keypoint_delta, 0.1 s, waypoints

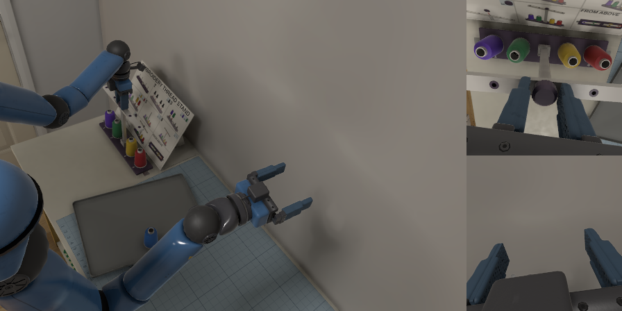R 238 624 506, 87 -9 48, 48 0 -87, 94. L -267 959 1094, 0 100 -1, 55 -1 -83, 34. Base. Camera 1198, 12 73 67, 99 -17 0

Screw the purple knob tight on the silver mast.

R500499501501501499501501498 L500501500501499520501499480 B500500500
